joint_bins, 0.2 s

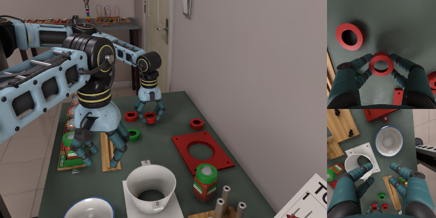R joints 121 74 -108 127 104 -94 -110, 374 -270 189, 0 1 -100, -95 30 0, 35, tips 19 -26 131, 19 25 131, -19 25 131, -19 -25 131. L joints 82 23 -92 72 -96 82 53, 550 102 35, 1 0 -100, 100 6 1, 35, tips 19 25 130, 19 -26 131, -19 -26 131, -19 25 131. Torso joints 649. Base. Camera 396 -683 538, 22 83 -51, 97 -25 2

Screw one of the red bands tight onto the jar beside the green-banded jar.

128 128 128 128 128 128 128 81 128 128 128 128 128 128 128 128 128 128 128 128 133 141 131 170 129 136 186 44 128 126 127 128 131 126 128 130 126 128 125 126 128 128 128 128
